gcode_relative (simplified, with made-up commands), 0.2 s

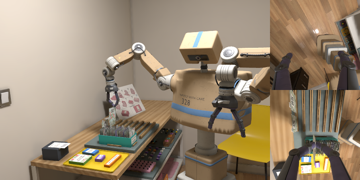R 236 -583 254, -9 3 -100, -47 88 7, 0, tips 0 -5 145, 0 6 146. L 287 291 295, 0 0 -100, 0 -100 0, 126, tips 0 75 146, 0 -74 147. Base. Camera 1202 824 659, -63 -76 -18, -77 64 -5

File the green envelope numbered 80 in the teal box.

T1 G91 G1 X18.0 Y9.9 Z-13.4 A2.3 B-2.3 C0.0 S0.0
T2 G91 G1 X-0.3 Y0.2 Z0.0
